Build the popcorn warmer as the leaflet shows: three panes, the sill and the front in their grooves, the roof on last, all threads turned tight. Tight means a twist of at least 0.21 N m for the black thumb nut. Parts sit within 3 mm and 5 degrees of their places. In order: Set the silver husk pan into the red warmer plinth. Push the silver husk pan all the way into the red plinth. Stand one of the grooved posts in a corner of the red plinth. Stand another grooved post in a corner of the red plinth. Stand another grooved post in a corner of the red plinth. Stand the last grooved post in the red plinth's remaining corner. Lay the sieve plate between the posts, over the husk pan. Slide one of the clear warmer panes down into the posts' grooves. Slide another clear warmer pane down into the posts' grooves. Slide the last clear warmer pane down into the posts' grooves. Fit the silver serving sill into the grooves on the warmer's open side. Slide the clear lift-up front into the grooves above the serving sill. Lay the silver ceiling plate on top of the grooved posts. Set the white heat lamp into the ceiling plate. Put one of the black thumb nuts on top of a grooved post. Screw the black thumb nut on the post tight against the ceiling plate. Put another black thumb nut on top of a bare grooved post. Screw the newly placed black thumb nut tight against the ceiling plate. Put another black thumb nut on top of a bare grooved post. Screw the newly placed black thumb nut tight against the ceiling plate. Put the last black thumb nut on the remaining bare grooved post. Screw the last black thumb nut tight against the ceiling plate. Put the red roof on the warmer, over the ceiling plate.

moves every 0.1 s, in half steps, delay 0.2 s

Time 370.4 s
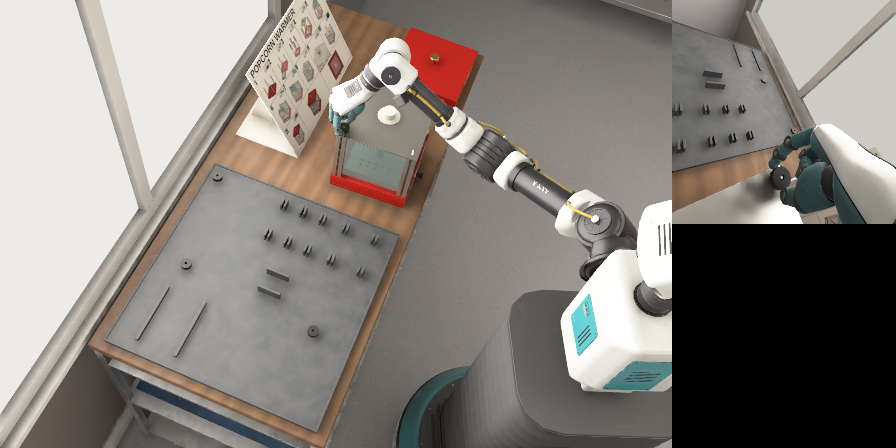C559 R532838514499600500406499466003t501535624i530560625m506545569r490541562l478541556e614818479

Rt510505499i495494498
Rt511506498i494495497
Rt512506498i493494497
Rt513507498i493494497
Rt512509497i493492497
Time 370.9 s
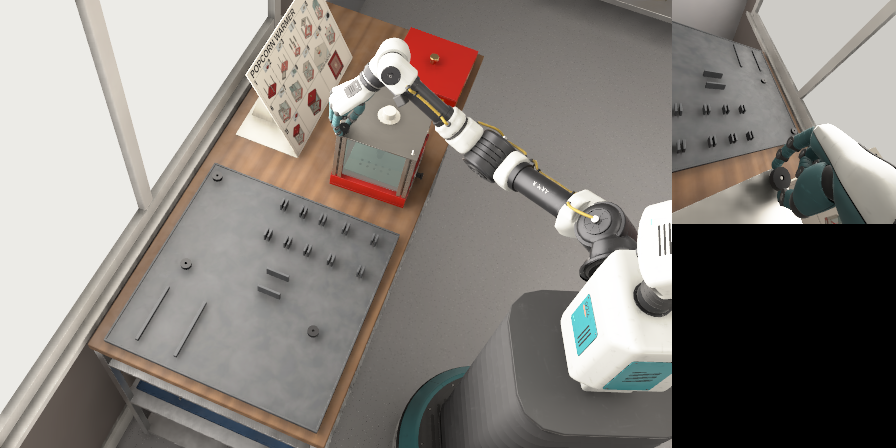C559 R532838514499600500406499466008t505531624i524563625m506545569r490541562l478541556e614818479

Rt511510497i495491497
Rt509511497
Rt504499500i497502500
Rt502496500i498505500
Rt500496500i500505500
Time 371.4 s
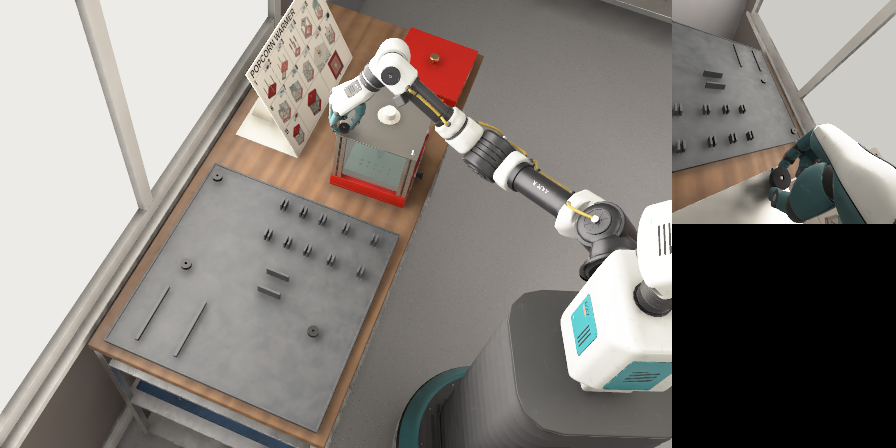C559 R532838514499600500406499466013t516528624i515566625m506545569r490541562l478541556e614818479

Rt493498500i506502500
Rt487502500i513498500
Rt484507500i516493500
Rt488509500i512492500
Rt496509499i504491499
